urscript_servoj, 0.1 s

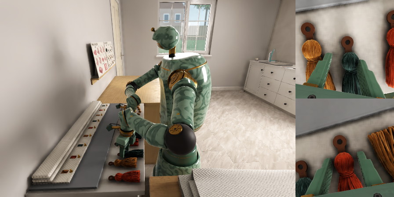R joints 71 4 -93 105 82 -121 -36, 398 48 799, 34 -2 -94, -6 -100 0, 43. L joints 47 74 -60 133 87 -89 -119, 370 291 818, 15 -8 -99, -39 -92 2, 44. Torso joints 271. Base. Camera 272 896 1350, -3 -93 -37, -100 4 -1
servoj([1.2358, 0.0687, -1.6179, 1.8266, 1.4367, -2.1094, -0.6361]) # right
rq_move(155) # right
servoj([0.8215, 1.2856, -1.0503, 2.3214, 1.5113, -1.5501, -2.0766]) # left
rq_move(153) # left
set_torso([0.271])
set_base([0.000, 0.000, 0.0000])

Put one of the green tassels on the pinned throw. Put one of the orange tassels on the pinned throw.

servoj([1.2380, 0.0644, -1.6128, 1.8188, 1.4449, -2.1052, -0.6522]) # right
rq_move(248) # right
servoj([0.7868, 1.2720, -1.0679, 2.2858, 1.4548, -1.5181, -2.0985]) # left
rq_move(155) # left
set_torso([0.270])
set_base([0.000, 0.000, -0.0007])
